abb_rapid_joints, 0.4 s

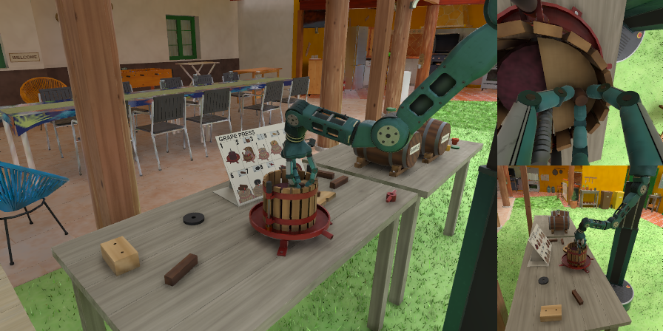R joints 50 29 73 -23 -84 -143, 345 -379 187, -11 19 -97, 3 98 19, 21, tips 0 -18 151, 17 10 152, -16 9 152. Torso joints 811. Base. Camera 787 550 619, -26 -91 -34, -96 28 -1
MoveAbsJ [50.3,29.1,73.2,-23.2,-83.6,-142.7], vmax, fine, tool0;
g_MoveTo 20.6;
Set_thumb [0.0,-18.5,151.4];
Set_index [16.8,9.7,152.2];
Set_middle [-15.6,9.0,151.9];
Set_torso [811.0];
Set_base [0.0,0.0,0.0];

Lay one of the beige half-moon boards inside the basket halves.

g_MoveTo 27.3;
Set_thumb [0.0,-21.2,151.6];
Set_index [19.5,11.1,152.2];
Set_middle [-19.0,11.3,151.9];
